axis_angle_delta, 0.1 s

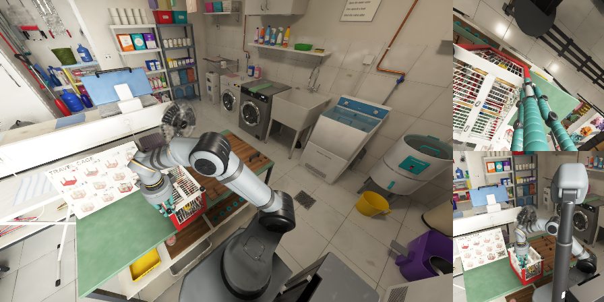R 417 112 210, 0 0 -100, -97 24 0, 23. Base. Camera 5 117 847, 59 -47 -66, -62 -78 0

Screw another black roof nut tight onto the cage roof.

position: 0.0 0.1 0.1; rotation: 0.00 0.00 -1.00 27.6; gripper: 0.0
